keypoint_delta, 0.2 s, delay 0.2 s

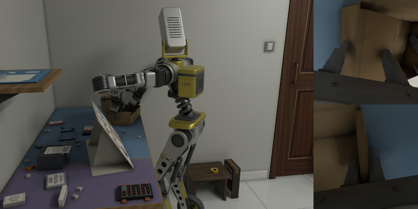R -224 655 2020, -58 81 14, 15 -7 99, 11. L -263 611 1807, -8 84 53, 31 -49 82, 57. Base. Camera 685, 0 29 96, 100 1 0

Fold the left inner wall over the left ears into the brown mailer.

R500506500501499504499500495 L527528532423525455423480447 B500500500
